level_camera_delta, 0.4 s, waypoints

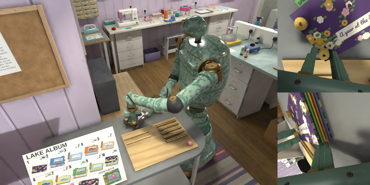R 19 916 971, -62 54 -56, 40 84 37, 0. L -91 890 879, 0 100 0, 99 0 14, 29. Base. Camera 936, -4 59 81, 100 7 0

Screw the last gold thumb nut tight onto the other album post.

R500500500 L500500500500492500500 B500500500
